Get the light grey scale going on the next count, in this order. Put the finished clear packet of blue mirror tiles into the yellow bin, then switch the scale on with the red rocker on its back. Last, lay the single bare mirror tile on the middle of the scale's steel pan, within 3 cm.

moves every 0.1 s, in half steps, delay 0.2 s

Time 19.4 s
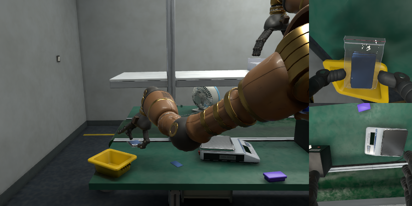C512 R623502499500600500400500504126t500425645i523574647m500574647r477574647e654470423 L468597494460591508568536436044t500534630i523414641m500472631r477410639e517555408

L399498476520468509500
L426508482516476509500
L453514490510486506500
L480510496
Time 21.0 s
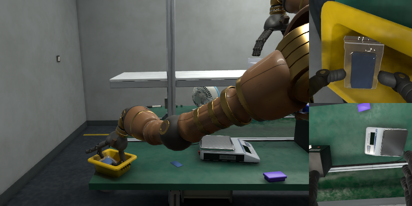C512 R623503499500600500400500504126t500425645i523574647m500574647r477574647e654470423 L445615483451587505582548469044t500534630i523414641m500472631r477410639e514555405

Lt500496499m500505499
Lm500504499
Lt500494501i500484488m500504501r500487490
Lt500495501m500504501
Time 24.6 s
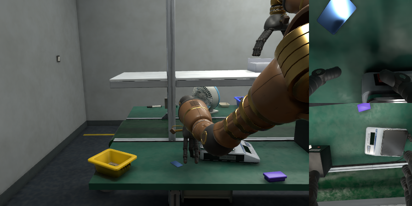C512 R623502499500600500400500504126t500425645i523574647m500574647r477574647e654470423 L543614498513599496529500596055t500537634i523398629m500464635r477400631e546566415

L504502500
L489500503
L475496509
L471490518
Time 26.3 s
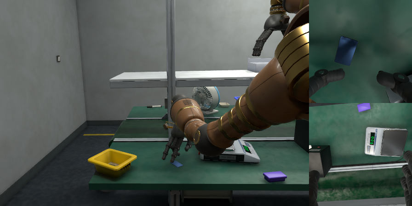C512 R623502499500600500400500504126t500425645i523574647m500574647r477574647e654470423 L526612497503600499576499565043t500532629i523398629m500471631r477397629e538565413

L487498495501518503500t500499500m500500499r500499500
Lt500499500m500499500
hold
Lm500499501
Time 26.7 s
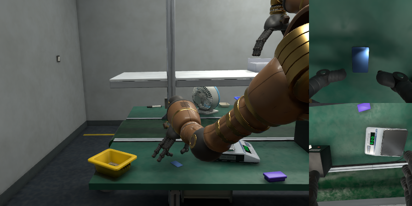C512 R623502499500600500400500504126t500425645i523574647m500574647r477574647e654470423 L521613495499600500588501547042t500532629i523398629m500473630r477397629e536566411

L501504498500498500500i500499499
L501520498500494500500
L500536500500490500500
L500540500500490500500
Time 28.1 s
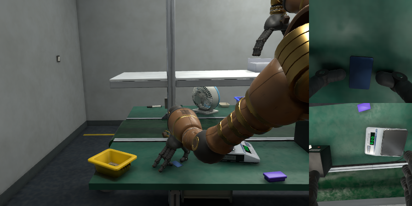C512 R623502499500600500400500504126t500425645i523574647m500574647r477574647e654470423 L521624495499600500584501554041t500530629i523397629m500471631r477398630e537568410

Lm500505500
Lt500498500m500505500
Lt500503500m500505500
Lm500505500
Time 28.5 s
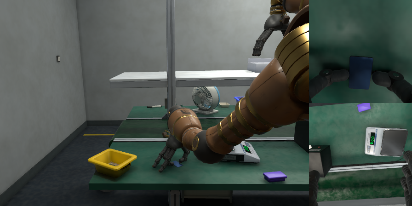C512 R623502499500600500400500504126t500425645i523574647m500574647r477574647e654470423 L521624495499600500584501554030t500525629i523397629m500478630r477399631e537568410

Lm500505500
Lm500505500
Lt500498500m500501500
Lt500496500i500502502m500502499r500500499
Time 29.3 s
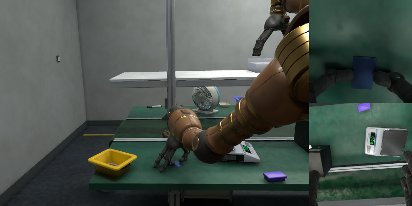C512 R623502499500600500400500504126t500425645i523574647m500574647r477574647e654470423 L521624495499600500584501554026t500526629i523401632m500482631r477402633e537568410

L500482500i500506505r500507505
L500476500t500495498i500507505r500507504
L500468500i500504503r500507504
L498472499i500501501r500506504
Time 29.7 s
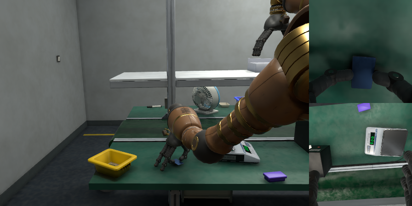C512 R623502499500600500400500504126t500425645i523574647m500574647r477574647e654470423 L521620495499600500584501554026t500526630i523408638m500482631r477410639e537567410

Li500501501r500505503
Li500500499
L500498500
hold
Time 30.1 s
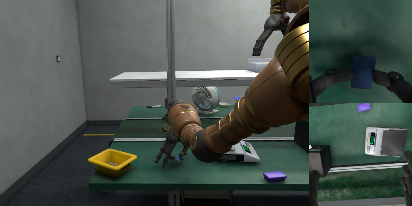C512 R623502499500600500400500504126t500425645i523574647m500574647r477574647e654470423 L521617494499600500584501554026t500526630i523410639m500482631r477416643e536567410

L511488504i500505503
L529470514501502498500i500507504
L545454525502504497500
L560446531502506497500
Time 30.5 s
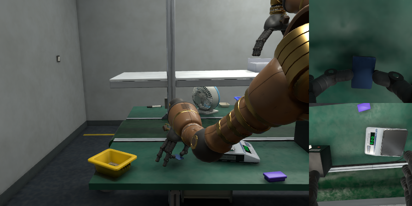C512 R623502499500600500400500504126t500425645i523574647m500574647r477574647e654470423 L524613496500600500585500553026t500526630i523413641m500482631r477417643e538566412

L572446535501508498500
L577454538499508502500
L582466538498508503500
L588480540497508505500
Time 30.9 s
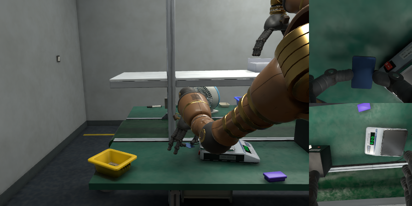C512 R623502499500600500400500504126t500425645i523574647m500574647r477574647e654470423 L539603504501600501587499549026t500526630i523417642m500482631r477417643e547562420

L591488539496508507500
L591488539496510507500
L587496537496510507500
L579512535498508508500
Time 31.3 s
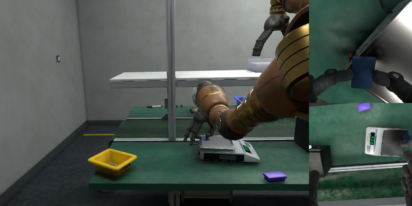C512 R623502499500600500400500504126t500425645i523574647m500574647r477574647e654470423 L559599512496600498590504542026t500526630i523417642m500482631r477417643e563554428

L557526525499506506500
L528536511
L506530501
L498514499
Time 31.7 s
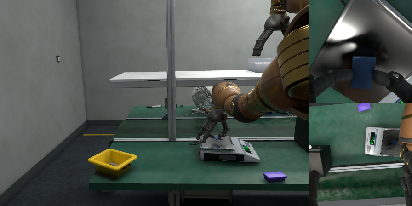C512 R623502499500600500400500504126t500425645i523574647m500574647r477574647e654470423 L571604517491600496592509538026t500526630i523417642m500482631r477417643e572544434

hold
hold
hold
Lt500497499m500503499
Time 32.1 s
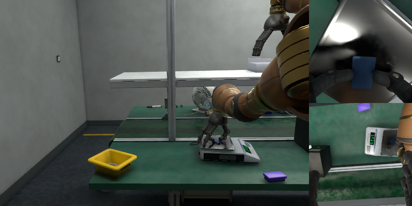C512 R623502499500600500400500504126t500425645i523574647m500574647r477574647e654470423 L571606517492600497592509538026t500526630i523417642m500482631r477417643e572544433

L500498500t500499500m500501500
Lt500502500m500498500
L500490500t500503500m500497500
L503464499t500505500m500495500
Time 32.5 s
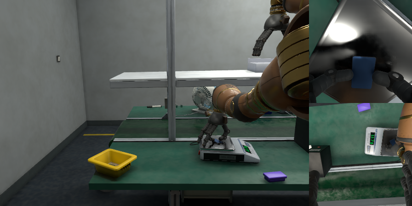C512 R623502499500600500400500504126t500425645i523574647m500574647r477574647e654470423 L571606517492600497592509538026t500526630i523417642m500482631r477417643e572544433

L503434499t500510502i500491495m500487500r500490494
L504412500t500512508i500486491m500480511r500487491
L504404500t500521515i500485490m500477515r500487491
L504418500t500514512i500489492r500489492
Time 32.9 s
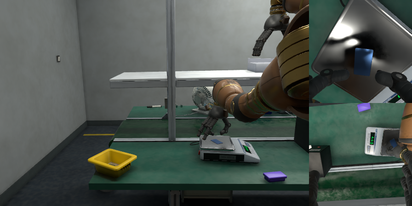C512 R623502499500600500400500504126t500425645i523574647m500574647r477574647e654470423 L572593517492600497592509538046t500534632i523410639m500470634r477410639e572544434

L503440502i500493495m500491506r500492494
L502470501
L500490500t500500501r500497498
Li500498498
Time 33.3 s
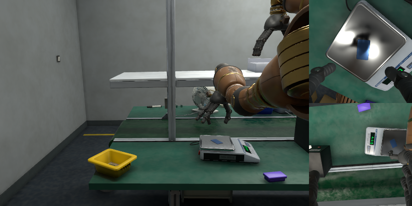C512 R623502499500600500400500504126t500425645i523574647m500574647r477574647e654470423 L572580518492600497592509538079t500549645i523399631m500452647r477399631e573539436

Lt500499500r500499499
Lt500501500
Lt500501500
hold
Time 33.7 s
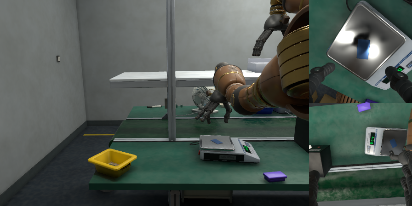C512 R623502499500600500400500504126t500425645i523574647m500574647r477574647e654470423 L572580518492600497592509538079t500549645i523399631m500452647r477398630e573539436

hold
hold
hold
hold
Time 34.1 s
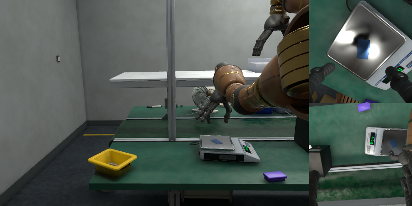C512 R623502499500600500400500504126t500425645i523574647m500574647r477574647e654470423 L572580518492600497592509538080t500549645i523399631m500452647r477398629e573539436

hold
hold
hold
hold
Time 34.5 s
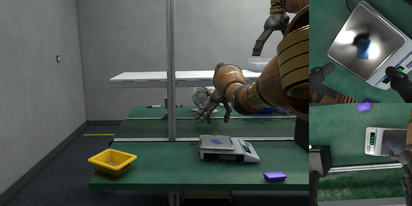C512 R623502499500600500400500504126t500425645i523574647m500574647r477574647e654470423 L572580518492600497592509538080t500549645i523399631m500452647r477398629e573539436

done
